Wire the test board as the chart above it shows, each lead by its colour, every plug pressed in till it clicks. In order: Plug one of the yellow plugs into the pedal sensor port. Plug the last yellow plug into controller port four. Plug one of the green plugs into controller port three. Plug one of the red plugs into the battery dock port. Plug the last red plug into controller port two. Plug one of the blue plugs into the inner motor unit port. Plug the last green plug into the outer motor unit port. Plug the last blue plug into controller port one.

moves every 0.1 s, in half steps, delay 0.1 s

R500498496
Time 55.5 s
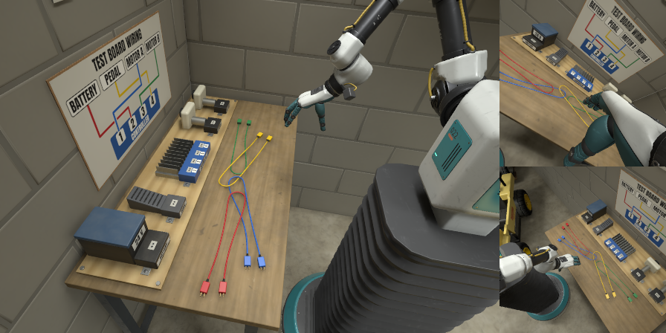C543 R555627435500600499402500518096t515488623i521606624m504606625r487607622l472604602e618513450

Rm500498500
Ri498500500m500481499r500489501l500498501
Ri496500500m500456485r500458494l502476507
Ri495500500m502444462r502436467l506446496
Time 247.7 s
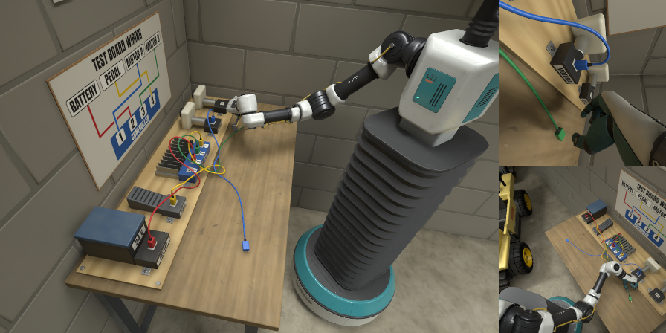C543 R503679521538573557417500555020t515522624i515571626m506544574r490540566l478539559e585644493

R512510512
R506504507
hold
R503496499
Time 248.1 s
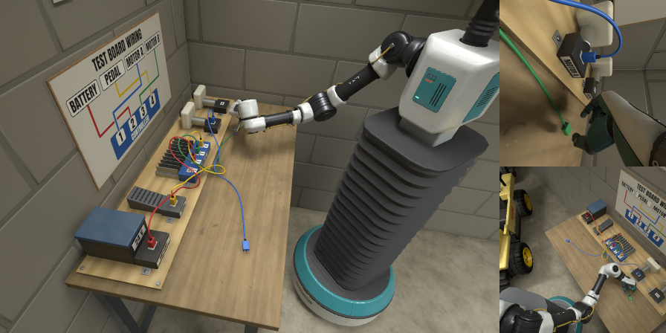C543 R505681523539573556418500557020t515522624i515571626m506544574r490540566l478539559e586644494

hold
hold
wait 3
R502496501
hold
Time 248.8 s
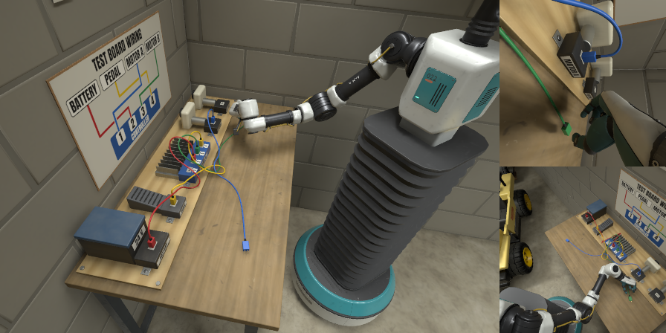C543 R505681523539573556417500556020t515522624i515571626m506544574r490540566l478539559e586644494

hold
hold
R506508507500502500500t501503500i501496499
R513522515499504502500t501511498i501488497m500500498r500500498l501501499
R518530522499506502500t501504499i501495499m500499500r499500500l501500500
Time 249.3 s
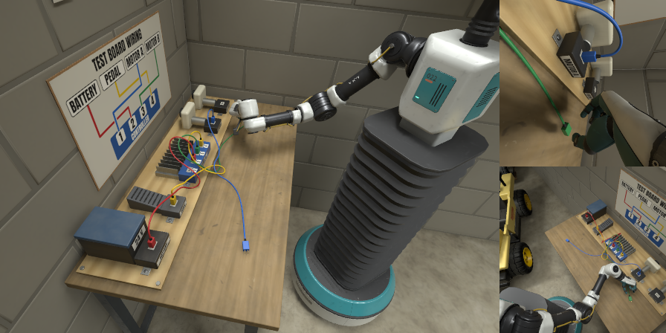C543 R505682523539573556418500557019t515523624i515571625m506544574r490540566l478539559e586644494

R521532525500506500500t501511498i501489498m500500498r500500498l500501498
R520528523t499495502i499506502m500500502r500500501l500500501
R516522518t499495501
R512516512
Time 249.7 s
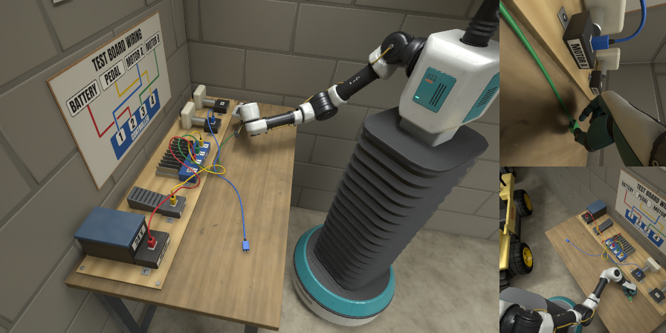C543 R509689528541573555420500560006t516532623i516561624m507544572r490540564l479539558e588645497

R508508506t500497500
R505504503
hold
hold
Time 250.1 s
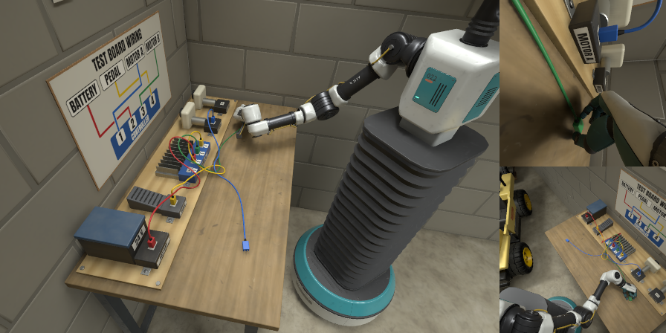C543 R510692530541573555420500560017t515525624i515569626m507544575r490540566l479539560e590645498

hold
Rt500505500i500494500
hold
Rt500505500i500494500
Rt500504500i501493500
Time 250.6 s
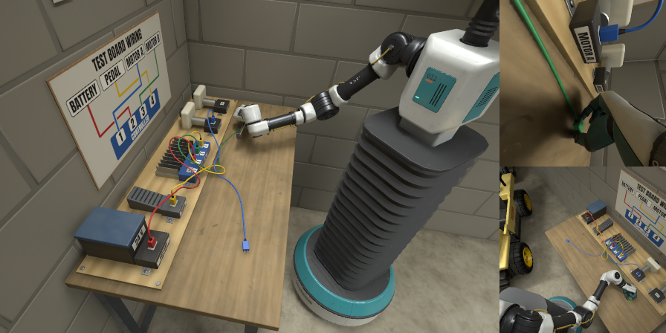C543 R510692530541573555420500560011t515528624i515564626m507544575r490540566l479539560e590645498

Rt500504500i501494500
Rt500499500i500497499
Rt500506498i501492497m500500499r500500499l500500499
Rt501512496i502488495m500500497r500500497l500500497
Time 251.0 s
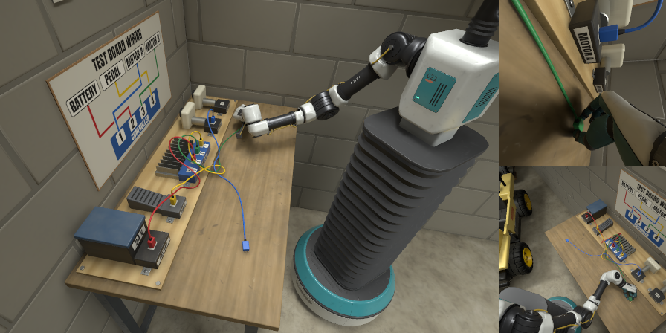C543 R510692530541573555420500560009t515529624i515561626m507544575r490540566l479539559e590645498

Rt501510497i501492497l501500497
Rt501507498i501494498m500500497r500500497
Rm500500497r500500497l501501498
Rm500500497l500500498
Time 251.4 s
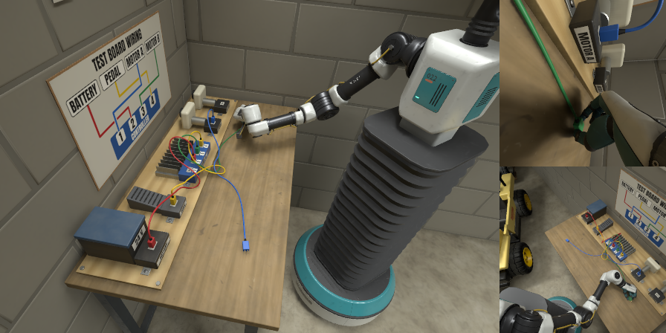C543 R510692530541573555420500560008t515530624i516561625m507544571r490540562l479539556e590645498

Rm500500497r500500497l500500498
R501494498m500500497l500500498
R501472503498502504500
R500446509498506508500m500500497r500501498l500501498
R502424523499514521500
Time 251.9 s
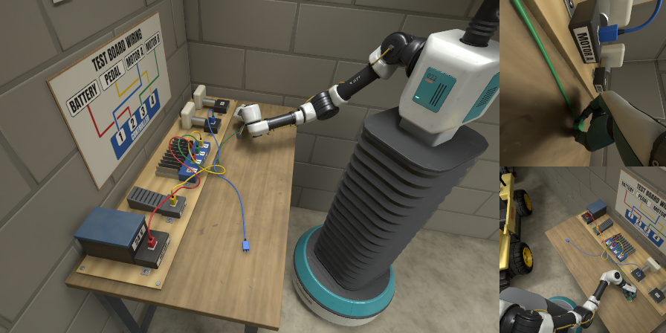C543 R510690530540574554420500560008t515530624i516561625m507544567r490540559l479540554e590645499

R502418532497522534500
R503418537496524542500m500500499r499502499l500501499
R501428531494524541500
R499438526491522542500
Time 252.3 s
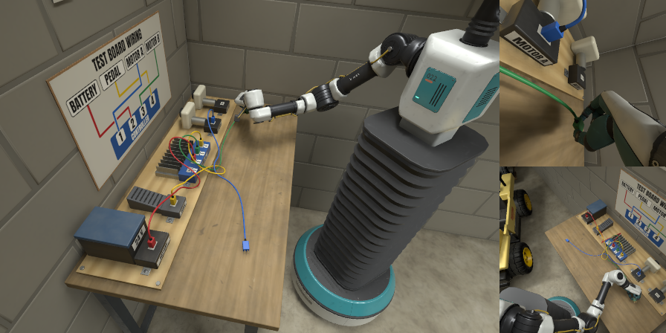C543 R510674536529583547431484571008t515530624i516560625m507544565r490542557l478541552e592639514

R493446523490522544500
R491460520490520544500
R486474520488520543500
R482488520485520541500
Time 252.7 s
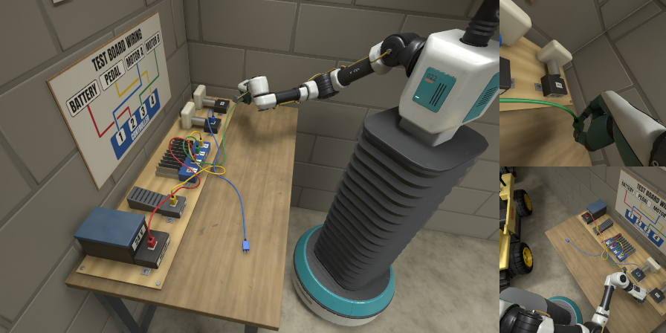C543 R508666540511591539447472580008t515530624i516560625m507544565r490542557l478541552e594634523

R479500521482520542500
R481512522482520542500
R480518524482520542500
R484520524481520540500
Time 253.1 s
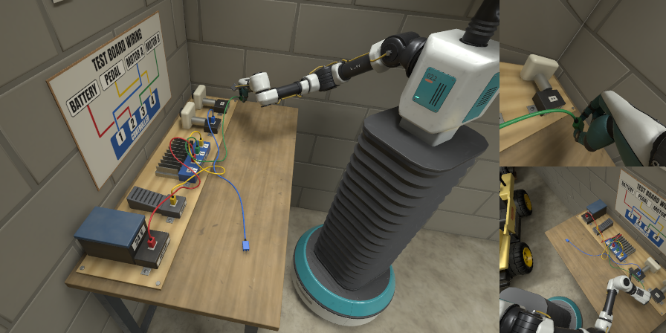C543 R503667544489595528467470590008t515530624i516560625m507544565r490542557l478541552e595629529

R487520523481520540500
R491514520483522541500
R493506519482522542500
R495494515482522542500
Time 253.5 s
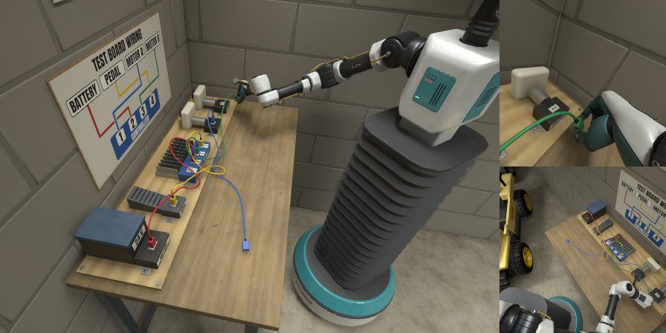C543 R498671549463591518492477597008t515530624i516560625m507544565r490542557l478541552e598627533

R498486513482520542500
R498476510482520542500
R497470512481520540500
R490466515483518536500
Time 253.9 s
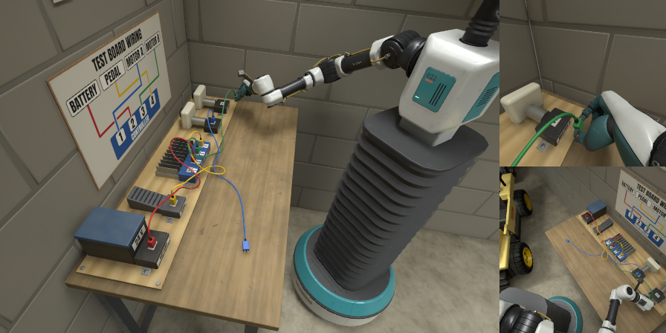C543 R497668552441579515510490599008t515530624i516560625m507544565r490542557l478541552e600620539

R487468518488514530500
R482478520492508521500t503507499i501495499
R477492516497504512500
R478502509
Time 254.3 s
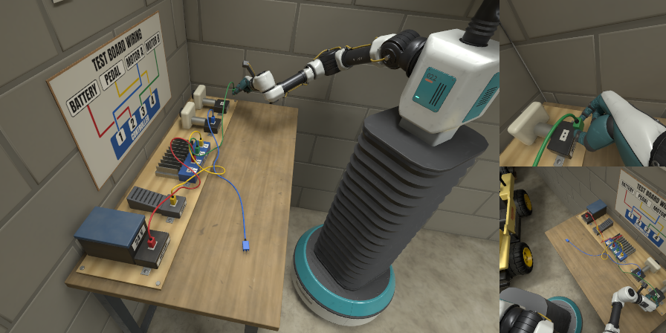C543 R493663556428568514520500598008t515530624i516561625m507544565r490542557l478541552e599617541

R484508501
R489504499
R495502497
hold
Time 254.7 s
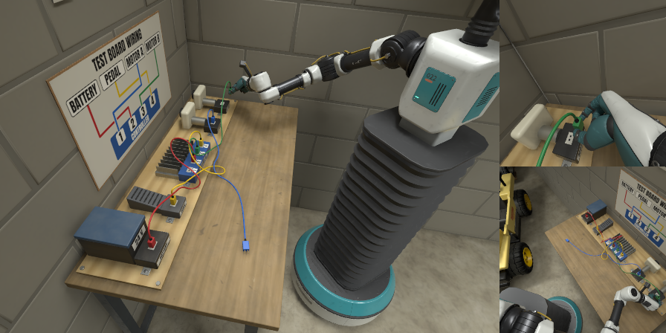C543 R490665557428568514520501598008t516530624i516561626m507544565r490542557l478541552e598622537

hold
hold
hold
hold
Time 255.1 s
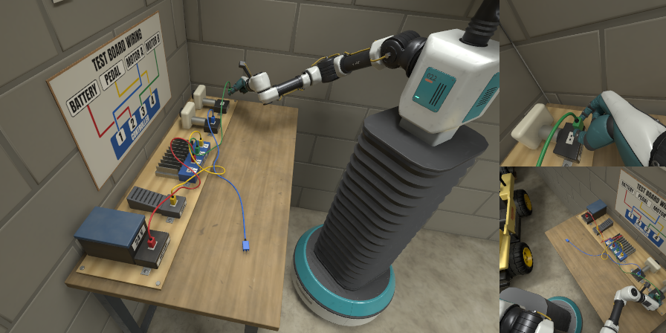C543 R490665557428568514520501598008t516530624i516561626m507544565r490542557l478541552e598622537

hold
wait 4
R491500500
R482504500
R474508499
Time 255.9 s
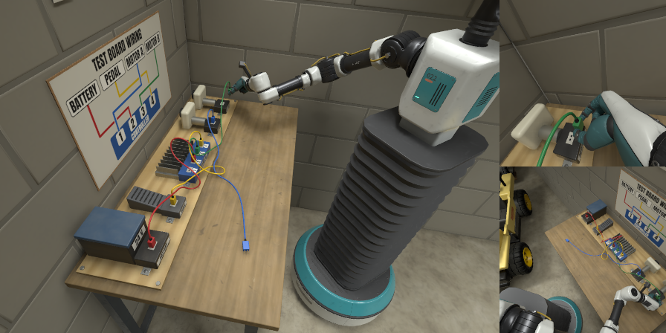C543 R489665557428568514520500598008t516530624i516561626m507544565r490542557l478541552e598623536

R472512498500498500500
R470526499
R470538499501498503500
R478536496t501508498i501493498
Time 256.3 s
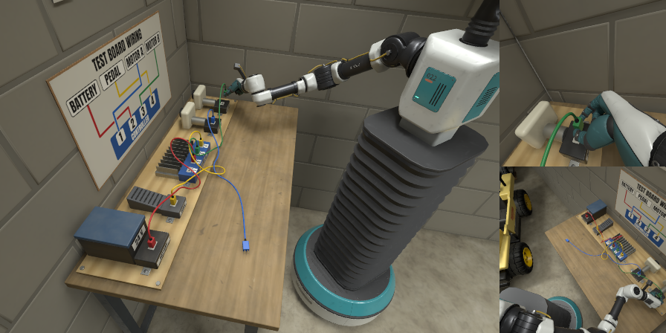C543 R483669558428568514519501598008t516530624i516561626m507544565r490542557l478541552e593629528

R490524498t501509497i501491497m500501499
R500512500500500500500t501508498i501493498m500501498r500501499
R504508500t501507498i500494498m500500499
R503502499
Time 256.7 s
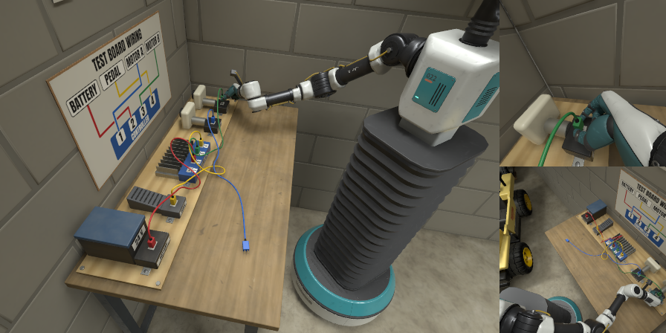C543 R480675557427567513519501598008t516530624i516561625m507545564r490543557l478541552e590633521

R503500499
R502500501r500499500
hold
R500498500
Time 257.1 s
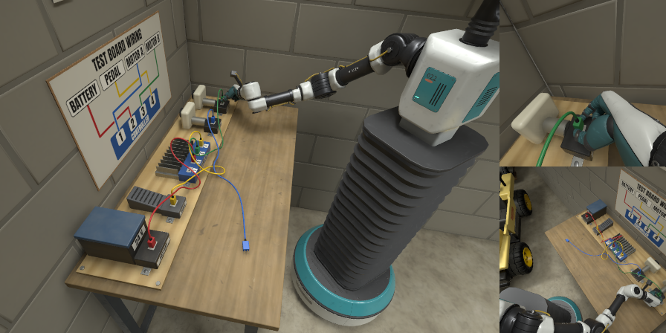C543 R480676558427567513519501598008t516530624i515561625m507545564r490543557l478541552e590634520

R497498496
R500500496
R503500493
R509500495
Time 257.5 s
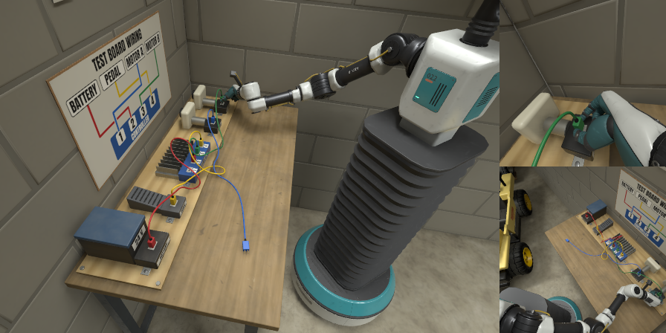C543 R479677557427567513519501598007t516531624i515561625m507545564r490542557l478541552e589634519

R510500498t501508498i501492498
R504502500t501509497i501490497r500501500
R499504502t501511497i502489497r500501499
R496506498t501513496i502488496m500501499
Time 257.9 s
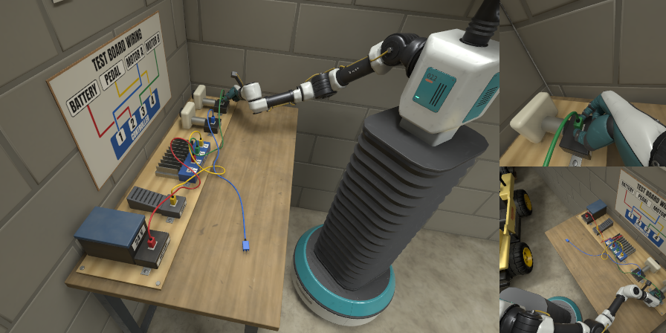C543 R480677557427567513519501598007t516531624i515561625m507545564r490543557l478541552e590634520

R499508497t500514496i502486496l500500499
Rt500515495i502486495
hold
hold
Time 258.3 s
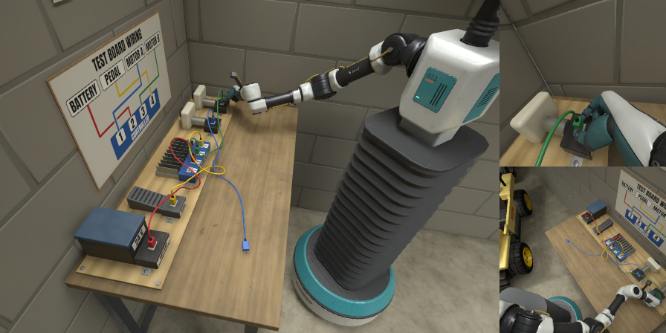C543 R480677557427567513519500598007t516531624i516560625m507545563r490543556l478541551e590634519

R500506496t501524491i504476490m500499501r500500501l501500501
R500508496500498500500t503536482i507465481
R499508497500492500500t504538481i507463479
R500508500500488500500i504463479r500500499
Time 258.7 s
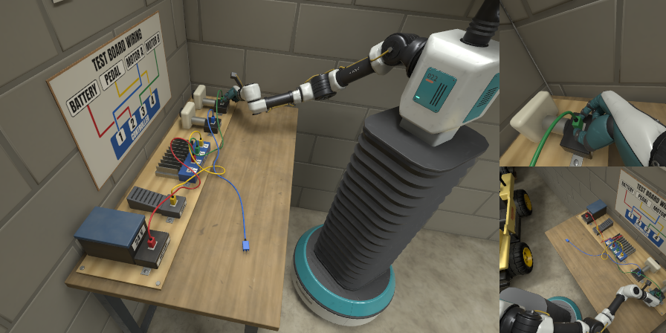C543 R480678557427567513518501598006t517532623i519560625m507545563r490543557l478541551e589634518

R502512496498504499500m500501499l500500499
R503514493498520499500
R502514492499506497500
R500518496499486497500
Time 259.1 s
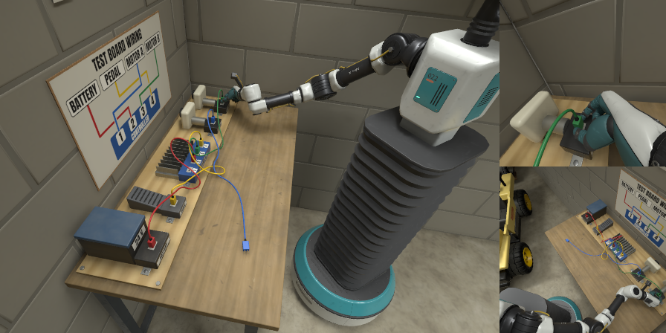C543 R480678557426566515520501598005t517533623i516560625m507545563r490543556l478541551e589635517

R499520497499494497500
R501522494498516499500
R500524491498510499500
R500526491499490497500t502536482i507461478
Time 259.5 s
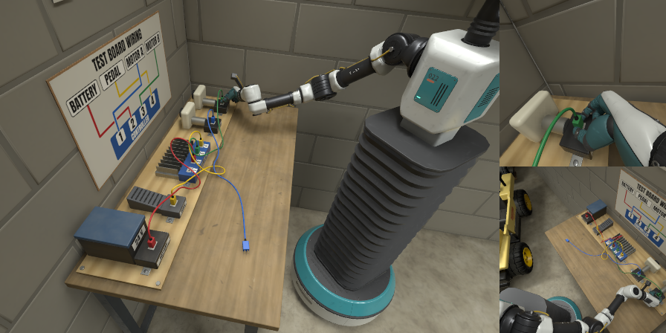C543 R480679557426566515520500598005t518533623i516561625m507545563r490543556l478541551e588635516

R501526494497490496500
R501524494497502496500
R501512494
R500508496496502498500
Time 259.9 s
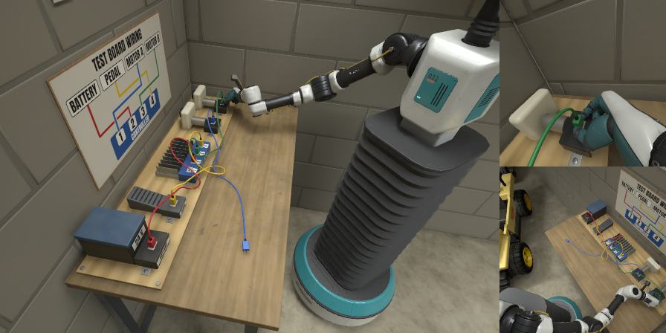C543 R480680557426566514518500598005t518534623i517562625m507545563r490543556l478541551e589635516

R501508498496498498500
R502508496
hold
hold
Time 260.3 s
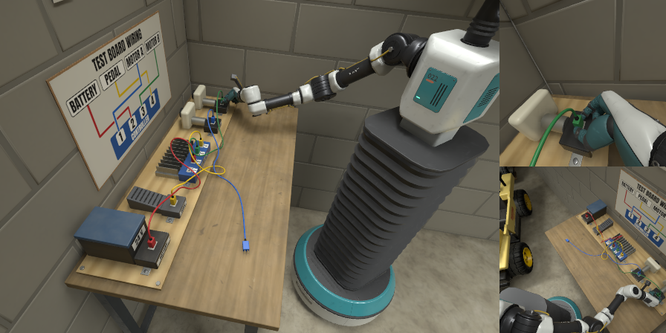C543 R480680557427566513518500598005t518534623i516562626m507545563r490543556l478541551e589635517

R500500496t502527488i505469485
R500494496t500510497i501489496
R500492496t500499500i500501500
R504490495t500497500i500503500
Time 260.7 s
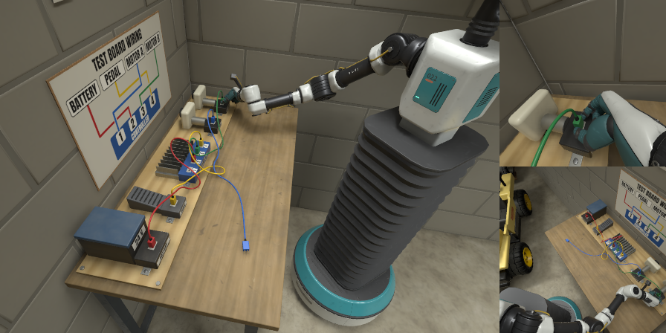C543 R480679557427567513518501598006t517533623i516562626m507545563r490543556l478541551e589635517

R519478493t501495500i501504500
R536458490t500490501i500508500m500499505r500500503l500500503
R547430480504498502500t499492501i500508499m500498507r500499504l500499503
R546410469505494503500t498495501i499504500m499498507r500498507l501498506
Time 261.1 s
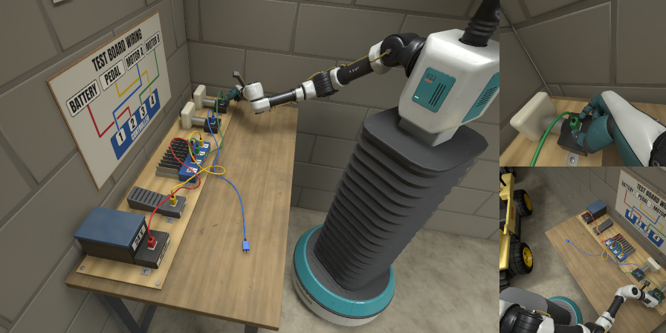C543 R485673555427567513518500598018t517524624i516571626m507544567r490542558l478541553e596631527

R529404443509488500500m499500506r500499504l500499503
R511408421510482498500m499500505r500501504
R501414405512478497500r500500502l500500502
R501420399513476495500m500500502r500500502
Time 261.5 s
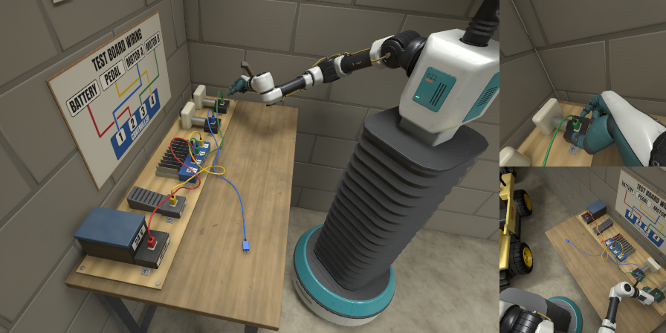C543 R489657544426566510509495599020t515523624i516572626m506544573r490542563l478540556e599623537

R506428394512474494500
R513432393512472494500r500499501l500500502
R518444391511468492500r500499501
R522454389509464491500l501500501
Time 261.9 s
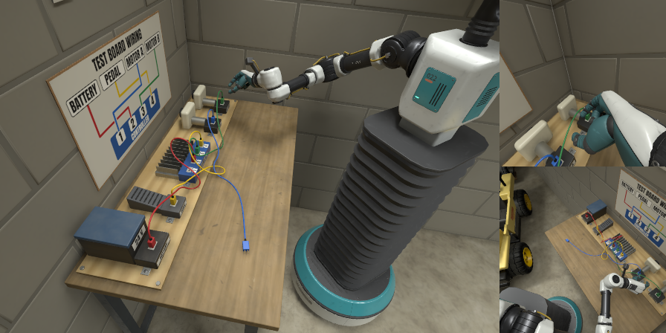C543 R491643523427568503491486599020t515523624i516572626m506543574r490541565l478539558e598622536

R524468383507460490500r500500501l501500501
R525484381505456489500r500500501
R522506382503454488500
R519524385499452488500
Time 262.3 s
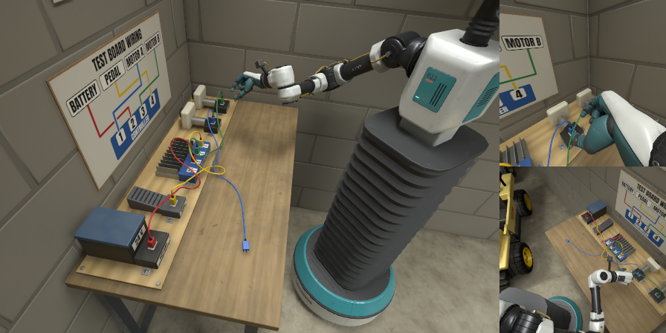C543 R497639497435574484459484590020t515523624i516572626m506543574r490541566l479539560e599633527

R515542388496452489500
R514552391494454490500
R514560396491456491500
R514564396491458491500
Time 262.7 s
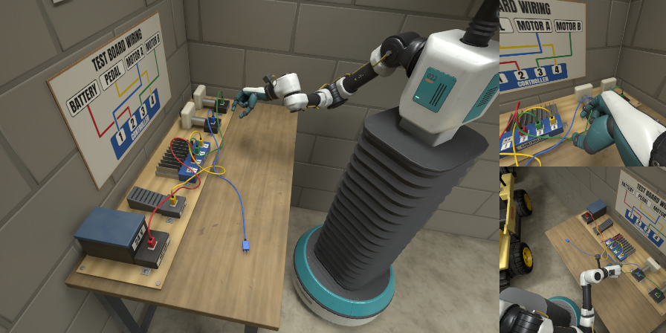C543 R500647477447577465435489576020t515523624i516572626m506543574r490540566l479539560e603643517

R517564398488460492500
R522562398487460494500
R528550398489456495500
R534538401492454494500
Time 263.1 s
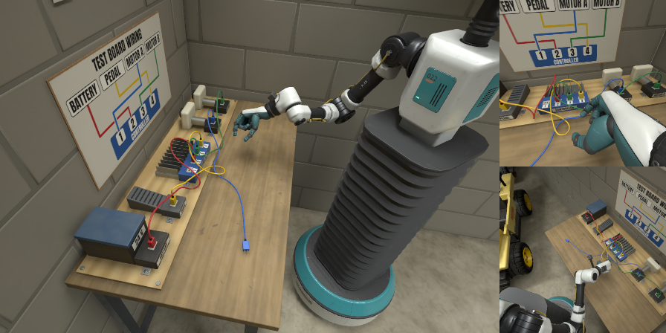C543 R504660456463576447416498555020t515523624i516572626m506543574r490540566l479539560e610652503

R531510424497460496500
R526492450503470499500
R515484478504482500500
hold
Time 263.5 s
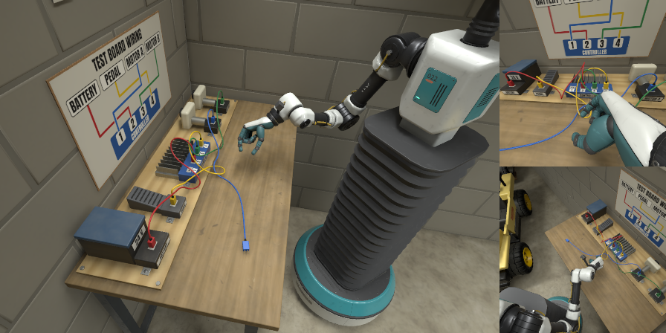C543 R510662442479576439405500532020t515523624i516572626m506543574r490540566l479539560e612655496

hold
hold
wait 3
R501500498
hold
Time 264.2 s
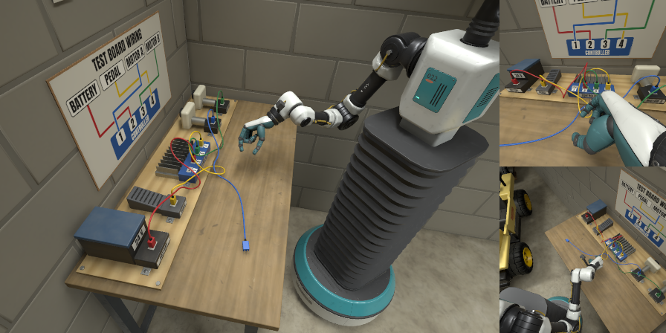C543 R510662442480577439405500531020t515523624i516572626m506543574r490540566l479539560e612655497

hold
hold
B500500501
B502502509
B504504524
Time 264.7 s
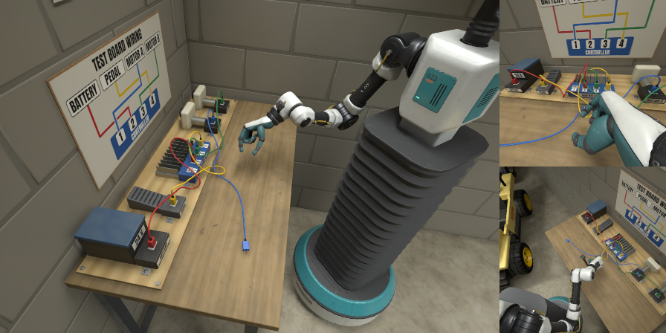C543 R510662442480577439405500531020t515523624i516572626m506543574r490540566l479539560e612655496

B507508542
B510510556
B512512565
B512512567
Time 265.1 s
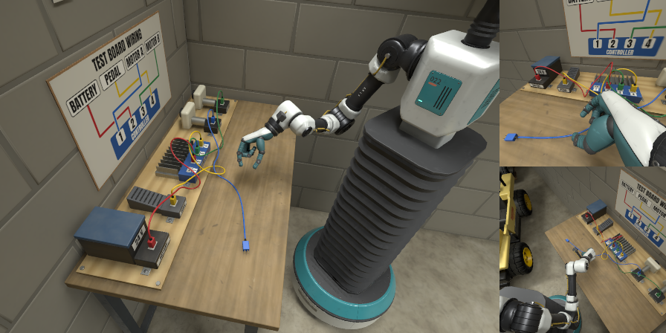C543 R510662418488576437402500518020t515523624i516572626m506543574r490540566l479539560e605655487

B511513565
B510511558
B507508545
B505505529
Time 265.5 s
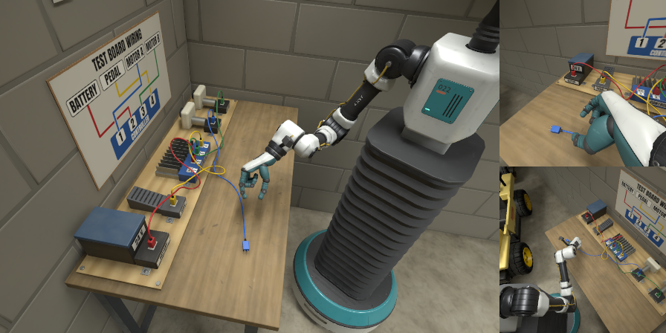C543 R515662382501577436400500499020t515523624i516572626m506543574r490540566l479539560e594655467

B502502512
hold
hold
hold
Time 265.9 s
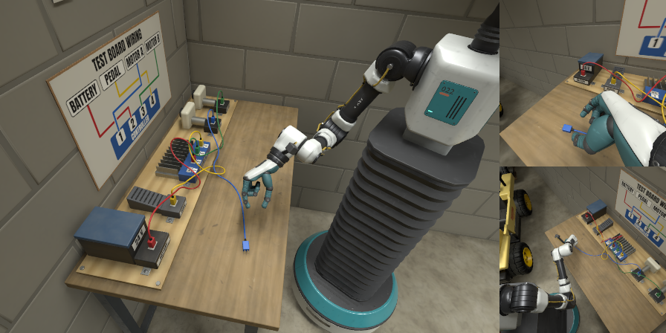C543 R516662379502577436400500497020t515523624i516572626m506543574r490540566l479539560e593655465

hold
hold
hold
hold
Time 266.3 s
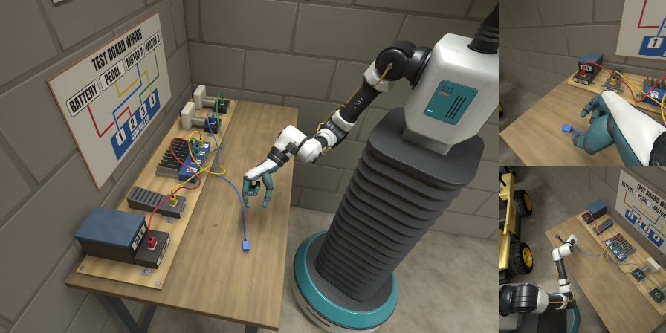C543 R516662379502577436400500497020t515523624i516572626m506543574r490540566l479539560e593655465

hold
R496502494499500502500
R493514488498500504500
R494546488
R498578495501502498500
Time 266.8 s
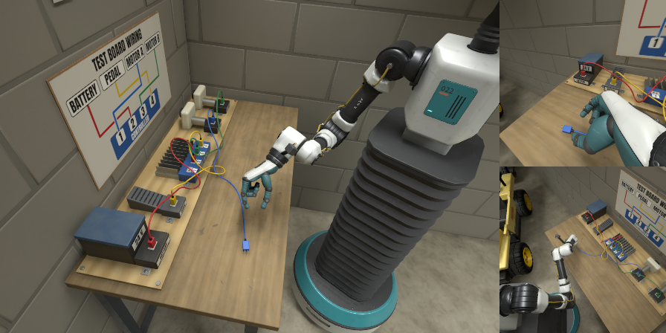C543 R515664378501576435400498497020t515523624i516572626m506543574r490540566l479539560e594656463

R498582490
R494560484
R493534481
R494520484
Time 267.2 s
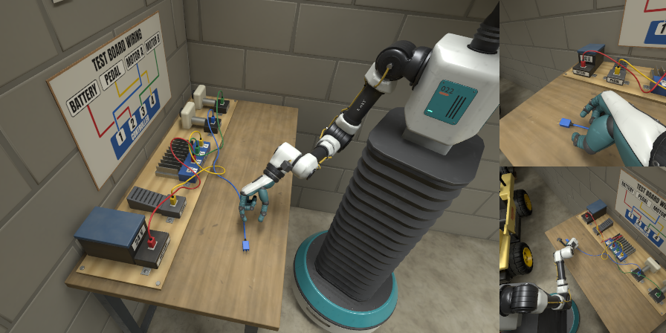C543 R514678376502576435400500498020t515523624i516572626m506543574r490540566l479539560e598657460

R497510488
hold
hold
hold
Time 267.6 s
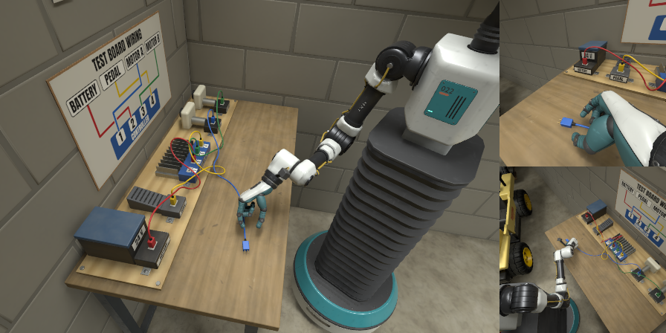C543 R513681374501576435400500498020t515523624i516572626m506543574r490540566l479539560e598657457

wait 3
R497502492500498500500t500503500i500496499
R492508485t501511498i501488497m500500498r500500498l500500498
R488512479500496500500t500505499i500494499m501500500r500500499l500500499
R487516476503496499500t500512497i501488497m500500498r500500497l500500498
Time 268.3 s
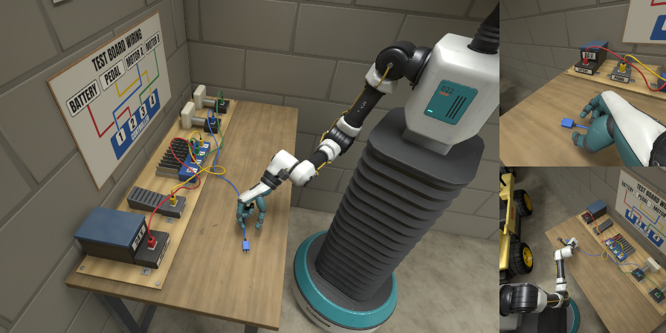C543 R512682372502576435400500497011t516529623i516565624m506543573r490541565l479539559e597657455

R489526466503494499500t499495501i499505501m500500502r500500501l500500501
R491536458500494500500
R496532463500494500500i499508502m500500502
R500520476
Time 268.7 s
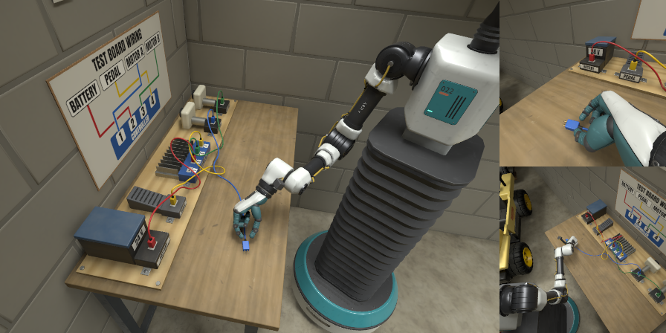C543 R509688365505577436400500492013t515527624i516567625m506543574r490540566l479539559e595657447

R503510488
R504506497
R503500499
R503500499
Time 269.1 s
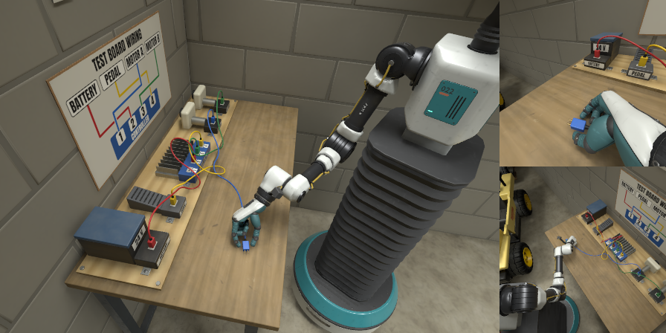C543 R509691363506577436400500492016t515525624i515568625m506543575r490540566l479539559e595657446

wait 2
R501498498t500504500i500496500
R501496498
hold
R502496501t499504500i500496500
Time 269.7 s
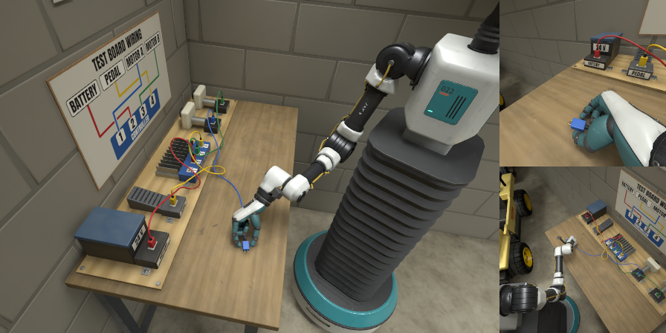C543 R509691363506577436400501492011t516528624i516565625m506543575r490540566l479539559e595657445

Ri500496500
Rt499503500i500496500
R503496499t499500500i500499500
Rt501506498i501494498m500500499r500500499l500500499
